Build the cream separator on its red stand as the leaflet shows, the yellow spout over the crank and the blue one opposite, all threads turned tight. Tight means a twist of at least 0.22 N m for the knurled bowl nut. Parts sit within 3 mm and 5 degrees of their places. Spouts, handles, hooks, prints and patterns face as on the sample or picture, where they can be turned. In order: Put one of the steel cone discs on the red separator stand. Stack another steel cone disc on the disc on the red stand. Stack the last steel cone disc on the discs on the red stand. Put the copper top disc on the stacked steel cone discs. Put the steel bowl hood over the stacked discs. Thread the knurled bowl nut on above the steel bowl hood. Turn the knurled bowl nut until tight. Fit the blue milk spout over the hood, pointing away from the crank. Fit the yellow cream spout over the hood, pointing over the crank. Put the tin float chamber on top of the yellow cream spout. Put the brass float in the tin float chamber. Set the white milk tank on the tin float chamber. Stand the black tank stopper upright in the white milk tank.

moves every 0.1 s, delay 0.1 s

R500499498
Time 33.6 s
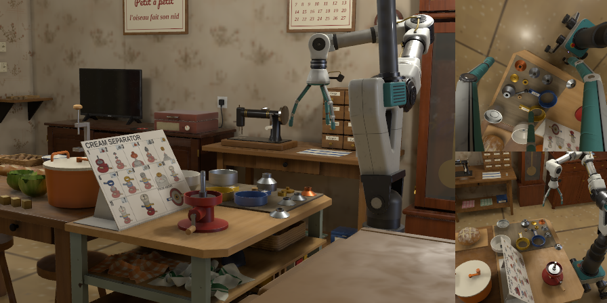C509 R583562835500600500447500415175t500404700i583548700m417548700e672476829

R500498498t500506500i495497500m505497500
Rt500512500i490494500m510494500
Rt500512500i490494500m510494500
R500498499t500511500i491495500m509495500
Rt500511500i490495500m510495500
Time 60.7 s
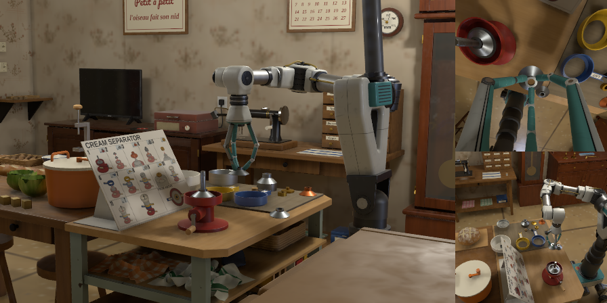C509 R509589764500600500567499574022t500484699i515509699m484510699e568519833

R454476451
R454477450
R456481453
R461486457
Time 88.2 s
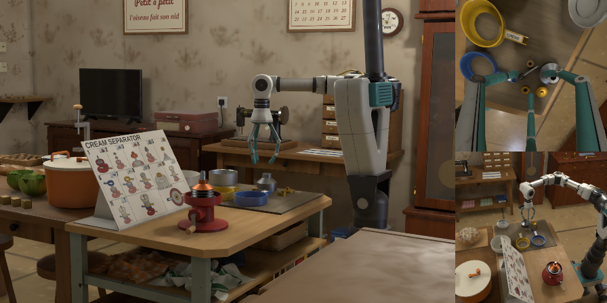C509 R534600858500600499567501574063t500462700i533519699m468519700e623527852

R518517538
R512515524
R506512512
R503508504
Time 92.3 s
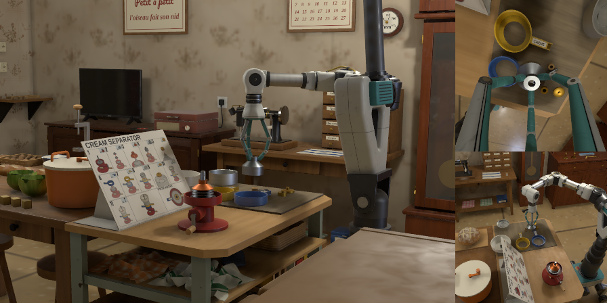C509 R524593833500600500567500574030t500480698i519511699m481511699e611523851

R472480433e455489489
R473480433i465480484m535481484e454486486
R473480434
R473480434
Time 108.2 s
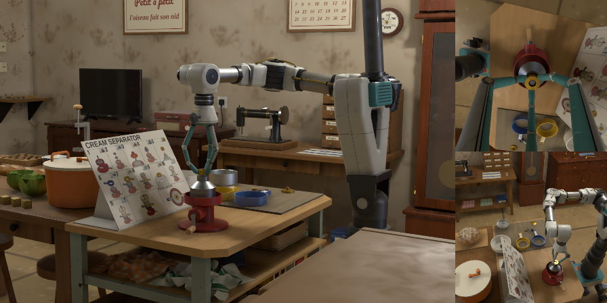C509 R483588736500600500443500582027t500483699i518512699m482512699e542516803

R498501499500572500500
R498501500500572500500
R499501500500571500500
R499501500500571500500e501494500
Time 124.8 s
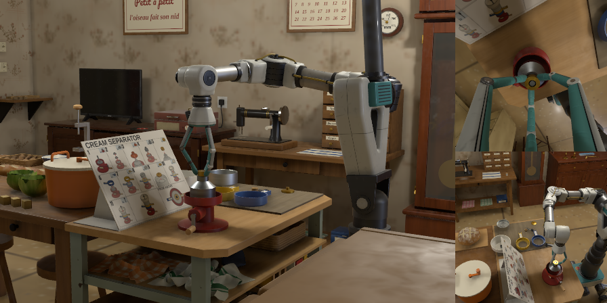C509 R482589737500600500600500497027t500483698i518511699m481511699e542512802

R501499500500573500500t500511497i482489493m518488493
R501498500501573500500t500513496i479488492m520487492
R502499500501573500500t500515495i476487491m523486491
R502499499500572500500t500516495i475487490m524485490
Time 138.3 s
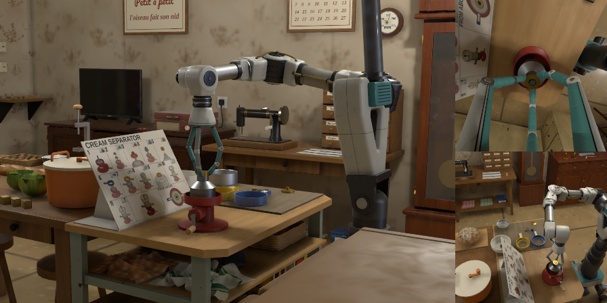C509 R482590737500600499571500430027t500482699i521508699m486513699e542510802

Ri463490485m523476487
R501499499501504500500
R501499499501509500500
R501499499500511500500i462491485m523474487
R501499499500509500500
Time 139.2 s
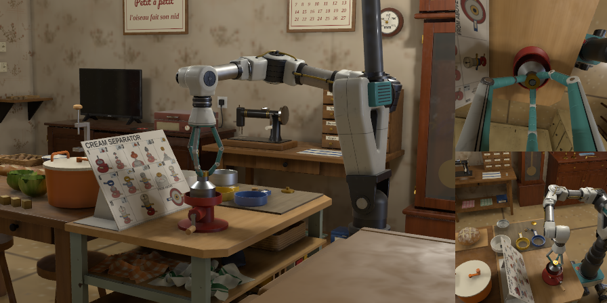C509 R482590737500600500564500423027t500482699i521507699m486513698e542509802

R501499499500502500500t501526490i457494483m523468485
R501499499500505500500t501527489i455493482m525467484
R501499499500508500500t501528490m525466484
R501499499500508500500t501528490i455494482
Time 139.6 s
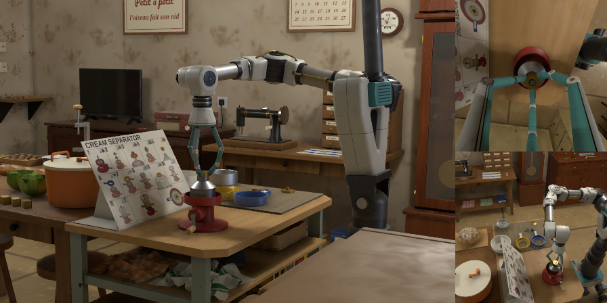C509 R482590737500600500563500422026t500483699i520508699m485513699e542509802

Rt501527489m525465483
hold
Rt501527490i454495482m524464483
Rt501527490
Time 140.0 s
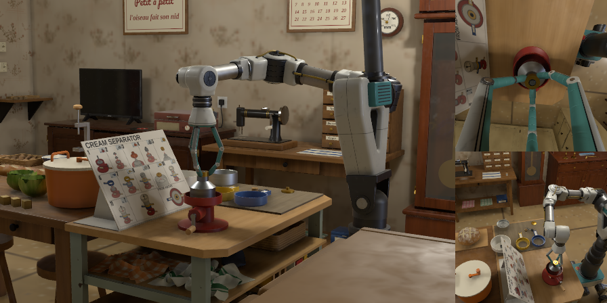C509 R482590737500600500559500419026t500483698i520508699m485513699e542509802

Rt501527490i454496482m524464483
R501498498t501514495i478493493m515485493
Rt500501500i502496500m502502500
Rt500499500i503497500m502502500
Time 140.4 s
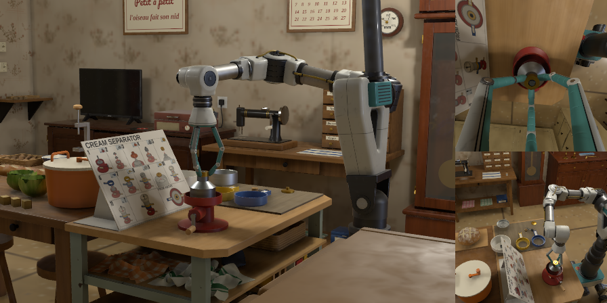C509 R483590737500600500559500419027t500482699i519511699m483511699e543509802

Rt500499500i503499500m500502500
R500493499t500499500m499501500
R500484499t500499500i502500500m498501500
R502475502t500491500i506505500m492503500
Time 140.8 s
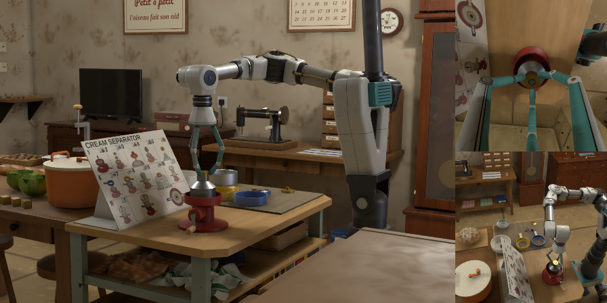C509 R482589737500600500558500419032t500479699i523510700m482514699e543509802

R506469509t500485500i510508500m487505500
R513472522500501500500t500482500i513510500m484507500
R521480537500502500500t500483500i514510500m484507500
R529493549500503500500t500483500i515510500m484508500
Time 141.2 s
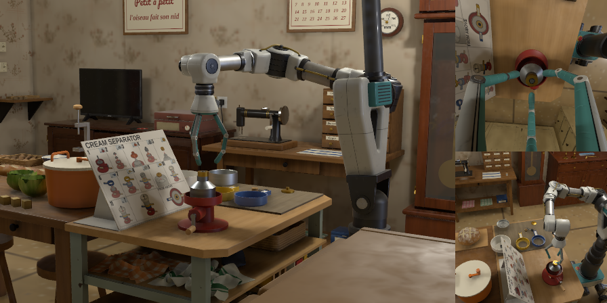C509 R485580741500600500558500418065t500461699i535519700m467520699e545504805

R532504556500503500500t500483500i515509500m484508500
R533512557500503500500t500483500i515509500m485509500e541505547
R533518557501503499500t500483500i515509500m485508500
R533521557501503499500t500483500i515509499m485508500
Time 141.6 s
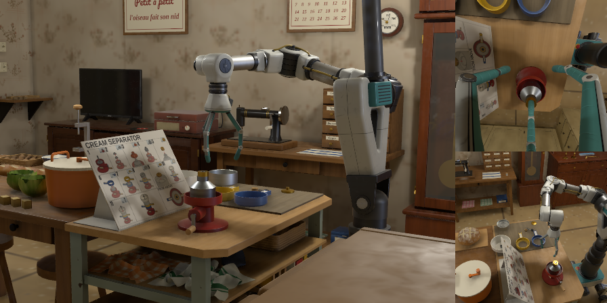C509 R495581760499600499555500416111t500438699i554531700m447531700e557504820

R533524556501503499500t500487500m488507500
R532526555500503500500
R531528554500503500500i502501500
R531531553500503499500
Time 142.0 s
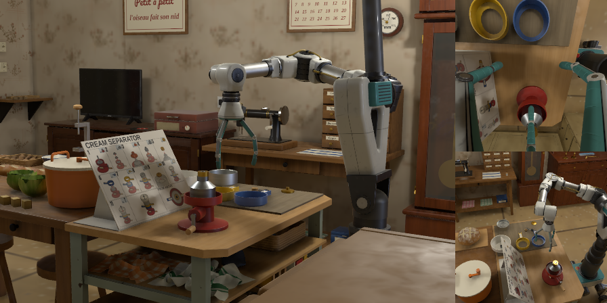C509 R505589779499600500552500414141t500423699i566538699m433539700e572508834

R530533552501503499500
R529535551501503499500e545518523
R529536550501503500500e545517520
R526536545500503500500
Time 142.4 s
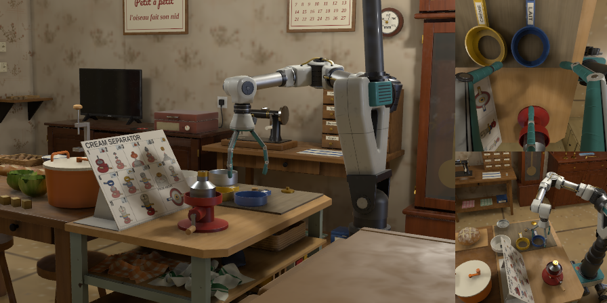C509 R515601797500600500549500413142t500423699i567539699m433539700e588515843

R522535537
R516530526
R510523515
R505515507
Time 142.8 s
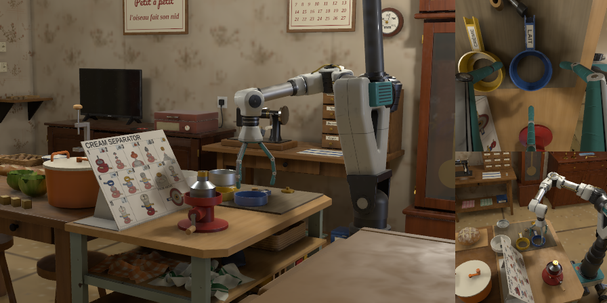C509 R522612809500600499547499412142t500423699i567539699m433539700e599521848

R501509502
hold
hold
hold
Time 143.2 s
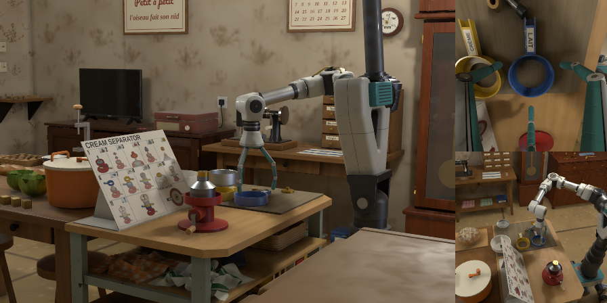C509 R523616811500600499547500412142t500423699i567539699m433539700e601523849

hold
R500505498t500504500i496498500m504498500
R500511498t500508501i489494502m510494501
R500517498t500502500i498499500m501499500
R500518498t500499500i501500500m499500500
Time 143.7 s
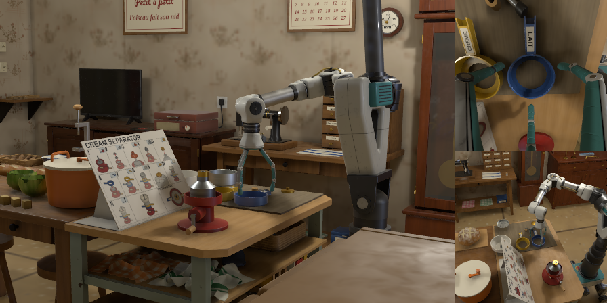C509 R523618811500600500547500412128t500428700i560535700m439535700e600524849

R501516498t500498499
R501513499i501501500
hold
R500503499
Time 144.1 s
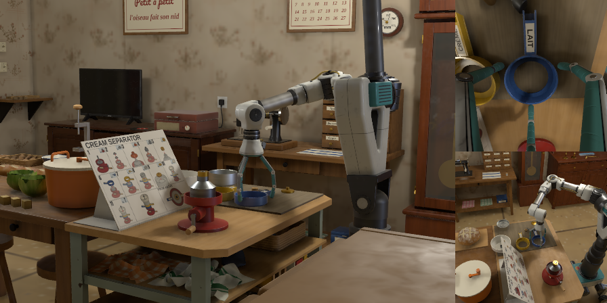C509 R523624811500600500547500412134t500426699i563537700m437536700e599526848

hold
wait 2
Rt500507501i496497500m504498500
R500500498t500513501i491495500m509495500
Rt500513501i490494500m509495500
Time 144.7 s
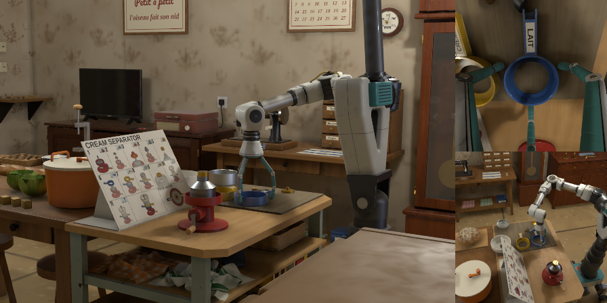C509 R522624811500600500547500412132t500428699i563536700m437536700e599527848

Rt500511500i490494500m509495500
Rt500499500i499500500m501500500
Rt500505499i492495500m508495500
R501499499t500511500i484490500m516490500
Rt500517500i478487500m521488500
Rt500516500
hold
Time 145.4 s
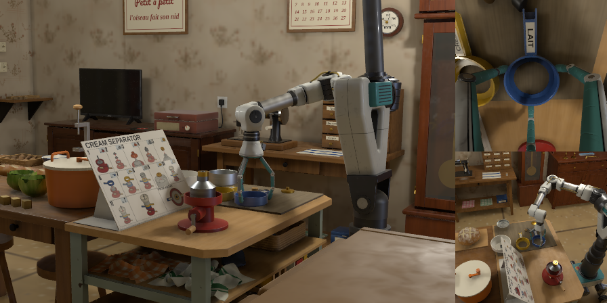C509 R523625811500600500547500412113t500439699i555532699m445532700e599527848

hold
R500497499
R500491498
R499481497
R495468490e498486499
R491457481e490479496
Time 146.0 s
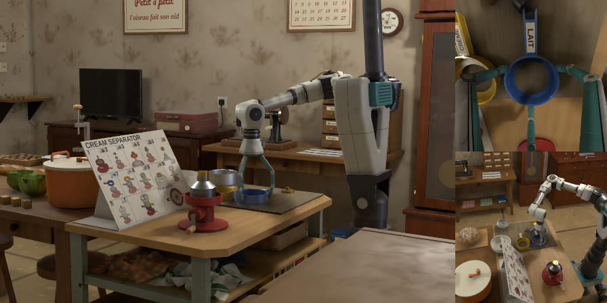C509 R522622810500600499547500412113t500439699i555532700m445532700e599526849

R485450470501498500500
R480448461501496500500
R477449455500495500500
R475452452500494500500
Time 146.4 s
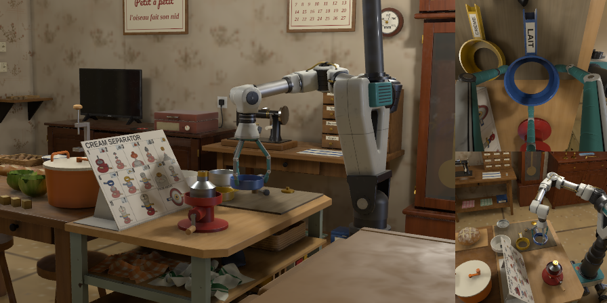C509 R517606801500600500549500413113t500439699i555532700m445532700e594519846

R473454450500494500500
R473456449500493500500
R472457447500493500500e459478473
R472460446500493500500e459479470
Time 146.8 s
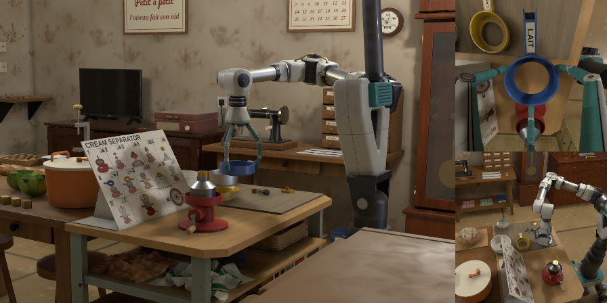C509 R508591785500600500555500417113t500439699i555532700m445532700e580511839

R471462445500494500500e458478467
R471465443500494500500
R470469442500494500500
R469476440500493500500
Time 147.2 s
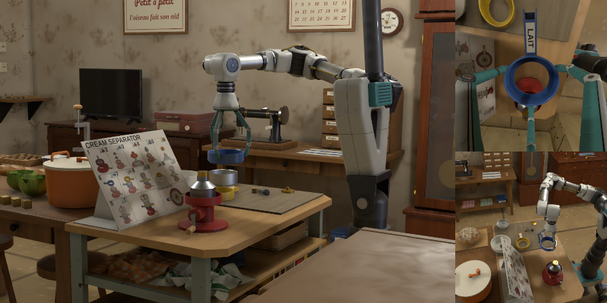C509 R499579767500600500561500421113t500439699i555532700m445532700e566504828

R468485439500493500500
R468494439500494500500
R471504444500496501500
R476511453500497501500
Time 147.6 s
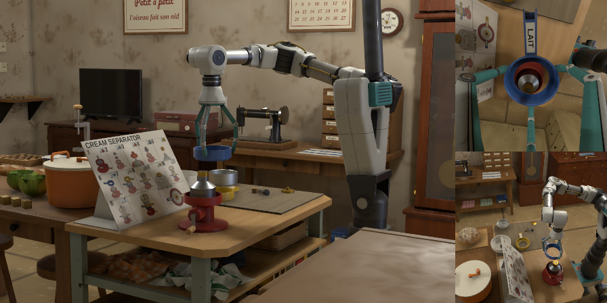C509 R488574747501600500567500426113t500439699i555532700m445532700e552501812

R485514469
R492514483
R497511493
R499507498
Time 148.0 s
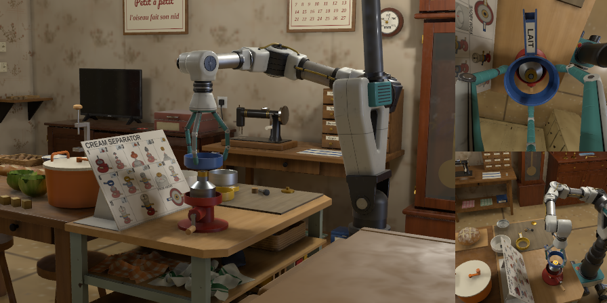C509 R483579737500600500568500427113t500439699i555532700m445532700e544503802

hold
hold
hold
R501507499
R501515500
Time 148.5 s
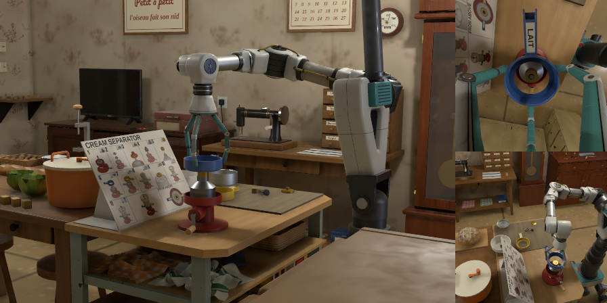C509 R483581737500600500568500427113t500439699i555532700m445532700e543505802

R501524500
R500529500
R500531499
R501532498
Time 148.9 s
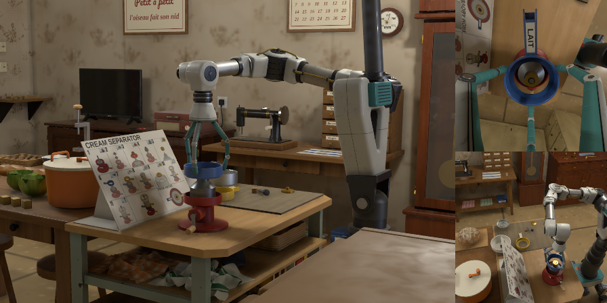C509 R483587737500600500568500427113t500439699i555532700m445532700e543508802

R501530498m521489499
R501527498
R501521498
R500515499
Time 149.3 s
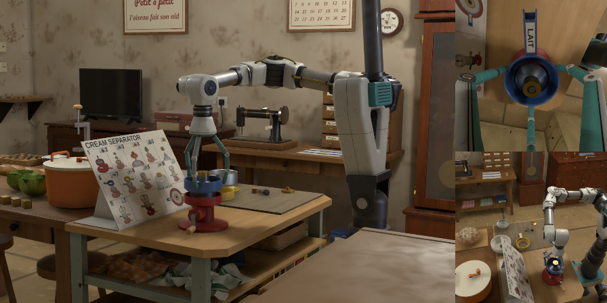C509 R483598737500600500568500427113t500439699i555532700m445532700e542513803

R500508499
hold
hold
hold
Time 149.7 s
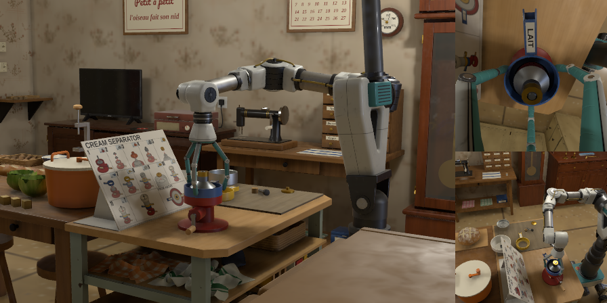C509 R483602737500600500568500427113t500439699i555532700m445532700e541516803

Rt500508500i489494500m510495500
Rt500500501i500500501m500500501
Rt500499500i501500500m499500500
Rt500498500i501501500m499500500
Rt500498500i501501500m499501500
R500497499t500498500i502501500m498501500
R501489499t500491500i507504500m493504500
R501478498t500487500i510506500m490506500
R501463498i507504500m492504500
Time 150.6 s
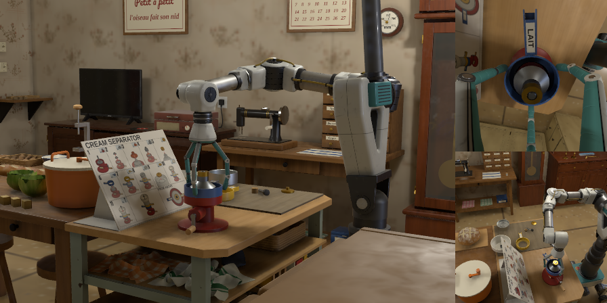C509 R483601737500600500568500427124t500433700i560535700m441534700e541515803

R500452499
R500448504
R502454510
R504468525
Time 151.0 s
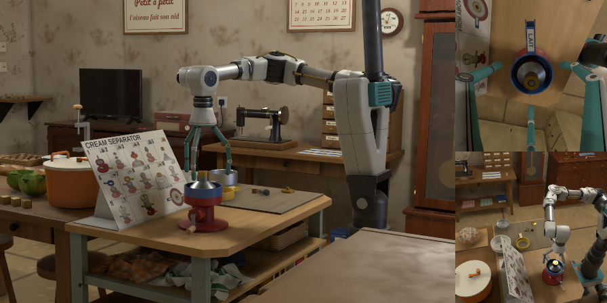C509 R483588737500600500568500427142t500423700i567539700m433538700e543508803

R505482541e520491526
R507497555
R508507562
R509515565
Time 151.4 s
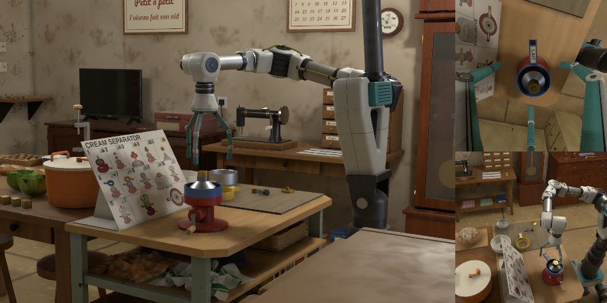C509 R484580749500600500568500427142t500423700i567539700m433538700e549504810

R508518565500501500500
R508520565
R509520565
R509520565
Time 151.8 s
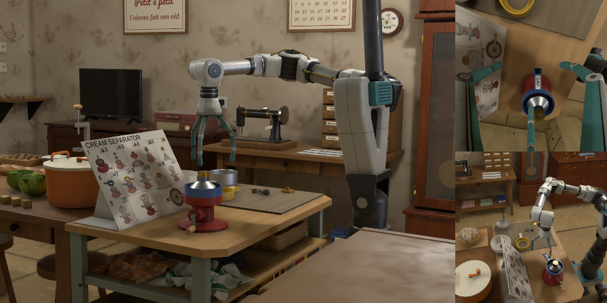C509 R486585771500600499568500427142t500423700i567539700m433538700e559508823

R509520565
R508520565
R508521565501501500500
R508521565
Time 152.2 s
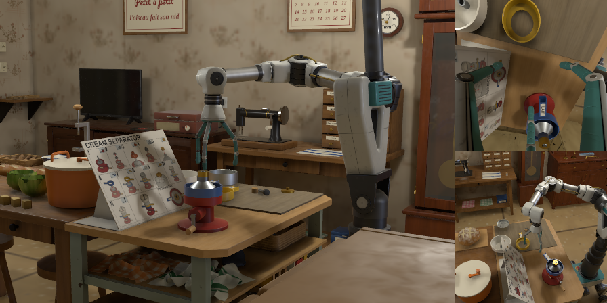C509 R489592793500600499568500427142t500423700i567539700m433538700e569513833

R508522564
R508527562e520515514
R508532557
R506535545
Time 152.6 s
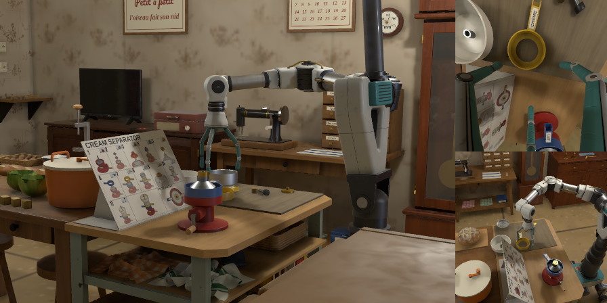C509 R491600815500600500567500426142t500423700i567539700m433538700e577518839

R505535532
R503529518
R502522508
R500513502
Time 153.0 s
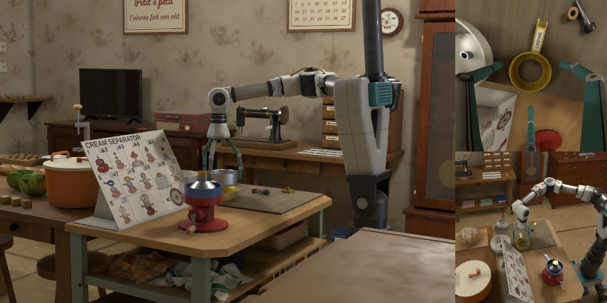C509 R493612828500600500567500426142t500423700i567539700m433538700e580524841

R500507499
hold
hold
hold
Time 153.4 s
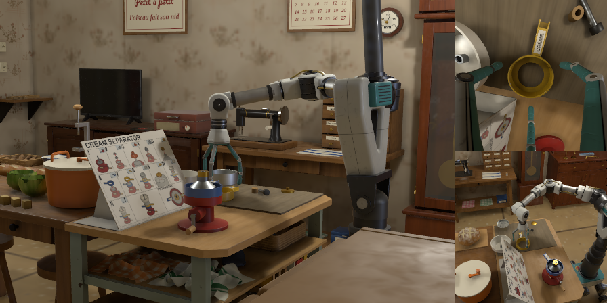C509 R493616829500600500567500426142t500423700i567539700m433538700e580526841

hold
R499504497t500504500i497498500m504498500
R498510496
R498516496t500501500i499500500m501500500
R499517498t500506501i493496501m507496501
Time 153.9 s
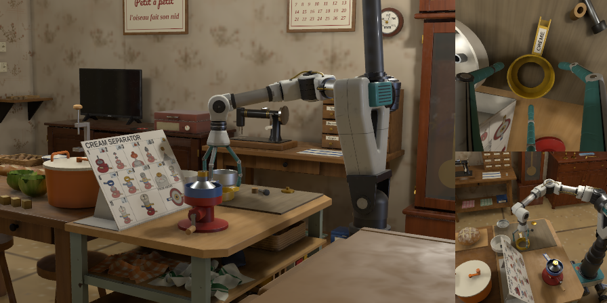C509 R493618828500600500567500426135t500426700i564537700m436537700e580527841

R500516499t500501500i499499500m501500500
R501512499t500504500i495497500m506497500
R500507498t500498499i503502499m497502499
hold
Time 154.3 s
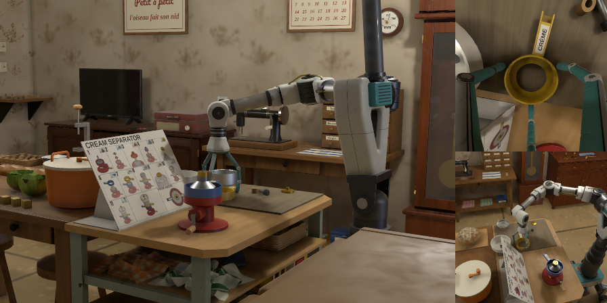C509 R492624829500600500567500426127t500429700i560535700m440535700e579530840

hold
Rt500499500
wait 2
R501499499t500506500i495497500m505497500
R501500499t500512500i490494500m510494500
Rt500512500i490494500m511494500
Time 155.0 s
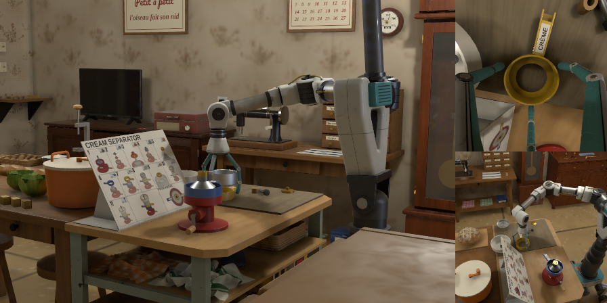C509 R492624828500600500567500426131t500428699i563536699m438536699e579530840

Rt500512500i490494500m511494500
Rt500503500i495497500m504498500
Rt500509500i488492500m511493500
Rt500515500i480488500m519488500
Rt500517500i478487500m521488500
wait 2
R500490498
R501480498
